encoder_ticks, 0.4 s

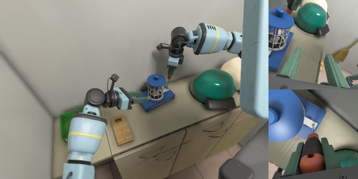R joints 119 27 -93 74 -86 92 11, 593 -173 189, 10 -3 -99, 59 -81 8, 31. L joints 90 38 -63 82 134 -70 -51, 522 76 220, -18 -91 -36, -97 10 24, 44. Torso joints 469. Base. Camera 176 323 690, 61 -37 -71, -57 -82 -6
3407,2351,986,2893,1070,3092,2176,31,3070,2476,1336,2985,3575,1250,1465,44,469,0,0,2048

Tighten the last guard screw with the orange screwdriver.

3407,2353,995,2893,1071,3098,2101,0,3070,2477,1335,2987,3575,1250,1465,44,469,0,0,2048
